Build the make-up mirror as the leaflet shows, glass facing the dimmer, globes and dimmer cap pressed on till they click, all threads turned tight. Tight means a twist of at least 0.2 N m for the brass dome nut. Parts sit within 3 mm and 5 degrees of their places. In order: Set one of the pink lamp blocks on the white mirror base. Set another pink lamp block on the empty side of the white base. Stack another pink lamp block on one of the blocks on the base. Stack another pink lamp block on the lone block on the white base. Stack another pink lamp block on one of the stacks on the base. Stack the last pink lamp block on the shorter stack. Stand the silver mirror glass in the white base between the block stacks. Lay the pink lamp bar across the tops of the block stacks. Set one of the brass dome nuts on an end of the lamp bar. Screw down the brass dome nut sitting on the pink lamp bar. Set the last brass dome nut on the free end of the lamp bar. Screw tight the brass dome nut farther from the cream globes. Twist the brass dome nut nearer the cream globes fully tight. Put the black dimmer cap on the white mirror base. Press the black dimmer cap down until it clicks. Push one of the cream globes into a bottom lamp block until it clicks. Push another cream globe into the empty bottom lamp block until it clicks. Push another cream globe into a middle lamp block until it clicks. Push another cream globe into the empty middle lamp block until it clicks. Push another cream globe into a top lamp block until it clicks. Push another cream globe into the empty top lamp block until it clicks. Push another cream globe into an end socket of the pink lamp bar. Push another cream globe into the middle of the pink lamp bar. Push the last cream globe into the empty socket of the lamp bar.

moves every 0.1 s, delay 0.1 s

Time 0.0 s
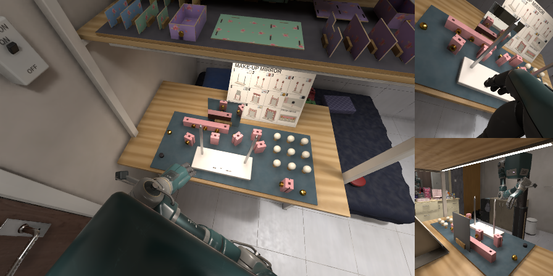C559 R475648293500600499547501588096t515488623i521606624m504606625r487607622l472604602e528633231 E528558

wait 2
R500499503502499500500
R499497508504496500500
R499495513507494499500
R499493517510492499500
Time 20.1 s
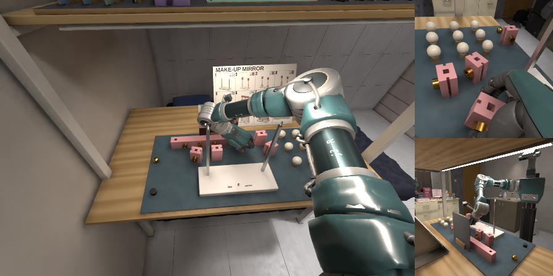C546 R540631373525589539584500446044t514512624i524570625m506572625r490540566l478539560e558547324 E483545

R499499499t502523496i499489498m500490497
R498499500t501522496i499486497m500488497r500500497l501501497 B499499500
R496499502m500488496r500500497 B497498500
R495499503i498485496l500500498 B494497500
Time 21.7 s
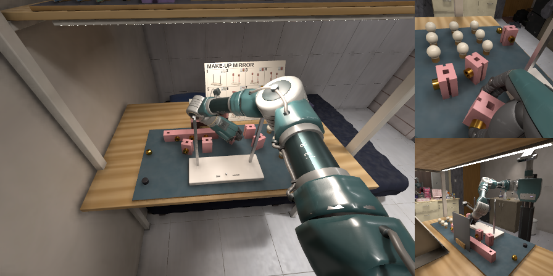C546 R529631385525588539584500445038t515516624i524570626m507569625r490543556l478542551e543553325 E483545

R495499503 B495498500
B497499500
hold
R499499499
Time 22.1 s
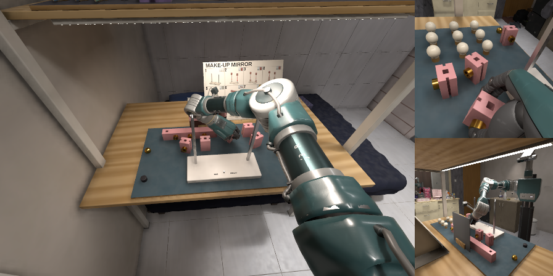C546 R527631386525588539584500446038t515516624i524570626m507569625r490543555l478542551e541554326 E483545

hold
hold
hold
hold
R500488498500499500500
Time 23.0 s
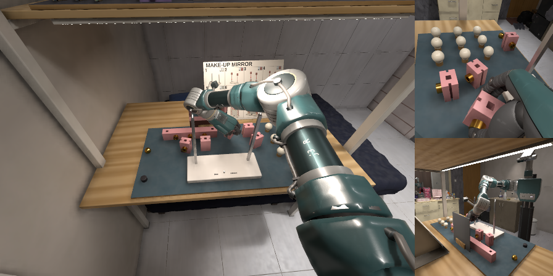C546 R527619385518590541590502457038t515516624i524570626m507569625r490543555l478542551e551541324 E483545

R493456483496463503500
R490464481498461501500
R487467480500461500500
R485470477501461499500e539489481
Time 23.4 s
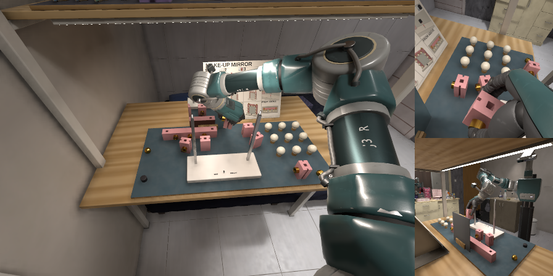C546 R523603379495592540600504502038t516516624i524570626m507569625r490543555l478542551e565530318 E483545

R485471476503462498500e541496480
R485470476503462499500
R485468476502461500500
R485467476502461501500
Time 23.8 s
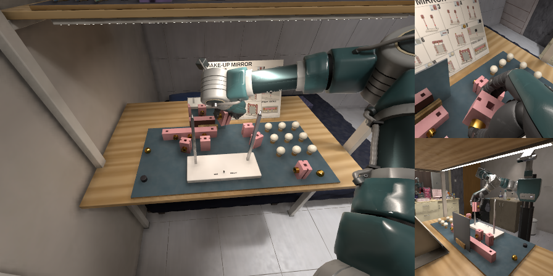C546 R516588369473590533579502561038t516516624i524570626m507569625r490543555l478542551e586526307 E483545

R486467477501461501500
R485466478501461501500
R485467478501462501500e528508476
R486470480501465501500e520506481
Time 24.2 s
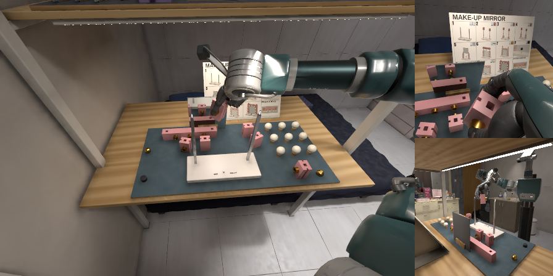C546 R509575359458589514534501594038t516516624i524570626m507569625r490543555l478542551e599529297 E483545

R486474483500469502500
R487481487500477501500
R488488491500486501500
R492494495500493501500
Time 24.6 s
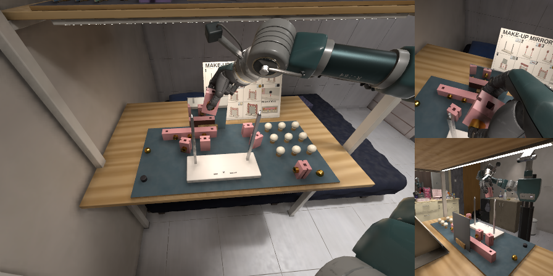C546 R503565352454589497495500600038t516516624i524570626m507569625r490543555l478542551e602529294 E483545

R496498497500497500500
hold
hold
hold
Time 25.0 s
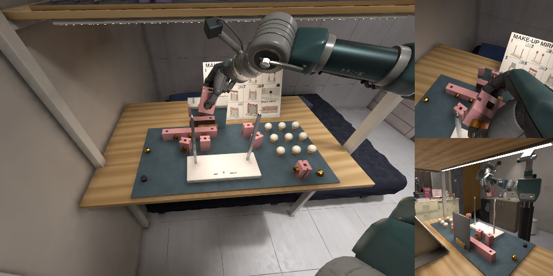C546 R502564351453588495491501600038t516516624i524570626m507569625r490543555l478542551e602529294 E483545

R492499499502499496500t501518497i499489498m499491497
R484498499504497492500t501516498i499491498m499492497
R476498499505495488500t501514498
R474498498506494487500t501513498i499492498m500493498
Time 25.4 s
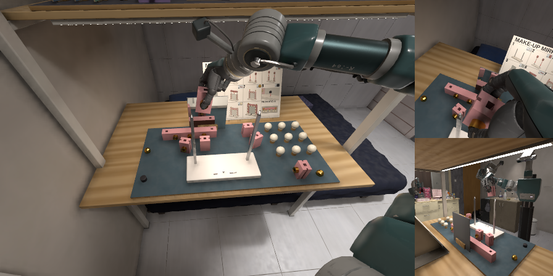C546 R497564351463593498487497599039t516516624i524571626m506569625r490543555l478542551e596524298 E483545

R476502497505495489500t501512498m500494498e475481512
R480506497503497494500i499493498e480487509
R488510498t500511499
R496514498i499493499m500495498
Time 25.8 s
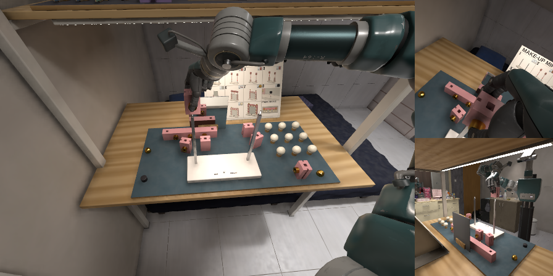C546 R490566351473596501481494598039t515515624i524570625m506569625r490543555l478542551e589519302 E483545

R499516498500500500500
R499518498t501511499i499494499
R499529498
R500540498500500501500
